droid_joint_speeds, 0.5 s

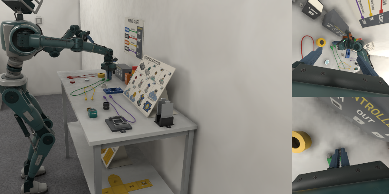R joints 85 4 -109 39 103 -68 -12, 623 -74 17, 7 7 -100, 71 -70 0, 7. L joints 46 30 -25 113 62 -82 62, 524 96 243, 50 -61 -61, 0 -70 71, 110. Torso joints 416. Base. Camera 67 -2061 572, 38 87 -32, 92 -39 4

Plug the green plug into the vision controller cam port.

[0.31, 0.24, 0.09, 0.32, 0.26, -0.25, 0.25, 1.00, 0.17, -0.43, -0.37, -0.11, -0.42, 0.00, 0.30, 0.58, 0.002, 0.000, 0.000, 0.000]
